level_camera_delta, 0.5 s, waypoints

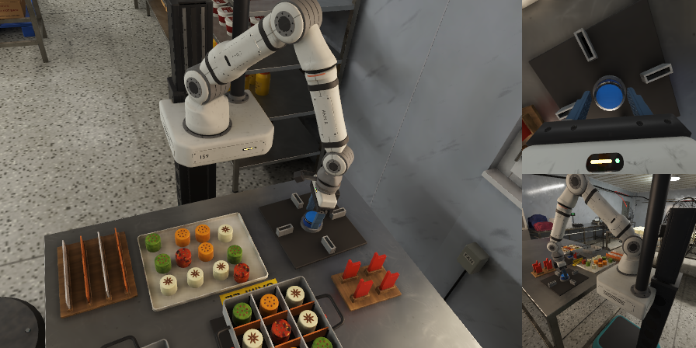R 231 886 814, -14 99 -2, -9 1 100, 65. Base. Camera 933, 5 67 74, 100 -8 0

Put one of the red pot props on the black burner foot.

R526415445501488493465 B500500500
